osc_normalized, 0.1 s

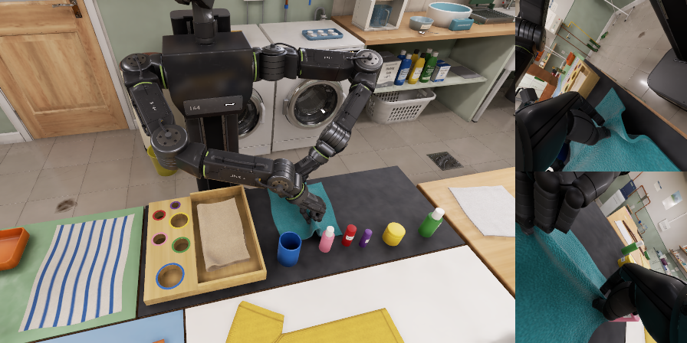R 521 223 41, 21 -2 -98, 6 100 0, 0, tips 13 34 103, 14 47 104, 6 38 53, -9 36 47, -18 35 43. L 385 231 43, 21 -1 -98, 6 100 0, 0, tips 12 -33 105, 14 -45 106, 5 -38 53, -8 -35 48, -18 -34 43. Base. Camera 974 -54 715, -71 18 -69, 23 97 2

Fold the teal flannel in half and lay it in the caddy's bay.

[0.000, -0.001, 0.011, 0.000, 0.000, 0.000, 0.99, 0.000, 0.000, 0.000, 0.000, 0.000, 0.000, 0.000, 0.000, 0.000, 0.000, 0.000, 0.000, 0.000, 0.000, 0.000, 0.002, 0.001, 0.011, 0.000, 0.000, 0.000, 1.00, 0.000, 0.000, 0.000, 0.000, 0.000, 0.000, 0.000, 0.000, 0.000, 0.000, 0.000, 0.000, 0.000, 0.000, 0.000, 0.000, 0.000, 0.000]
